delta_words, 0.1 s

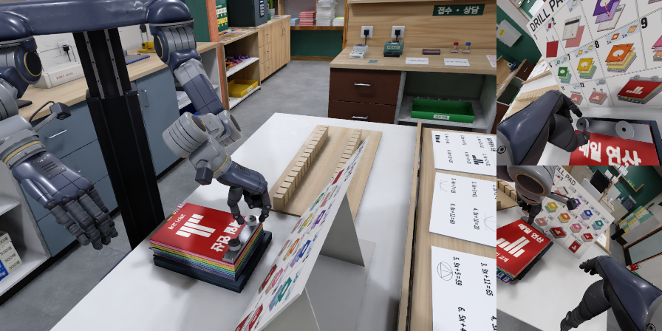R -305 361 473, 0 100 -1, 90 0 -43, 96, tips 15 -12 123, 21 106 124, 4 106 125, -13 107 122, -28 104 102. L -23 472 615, 0 100 0, -99 0 -14, 18, tips 15 -24 124, 16 -70 126, 6 -43 74, -10 -40 66, -22 -39 60. Base. Camera 562, -3 48 87, 100 6 0

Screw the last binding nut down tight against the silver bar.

R right 0 tipaway 0t500500500 L right 0 close 5t500495500i499506500m500500500r500500499l500500500 B500500500
